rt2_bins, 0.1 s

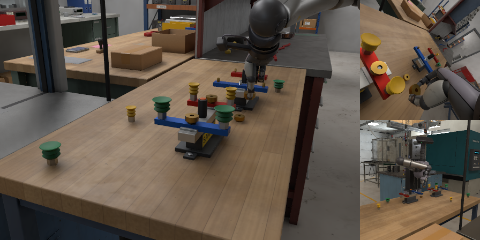R 330 -309 982, 0 0 -100, 12 -99 0, 12, tips 13 22 104, 13 56 105, 5 38 53, -9 36 47. Base. Camera 288 456 1204, 25 -90 -37, -96 -27 2

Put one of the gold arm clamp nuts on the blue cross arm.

0 129 122 129 125 129 136 255 128 128 128 128 128 128 128 128 128 128 128 128 128 128 128
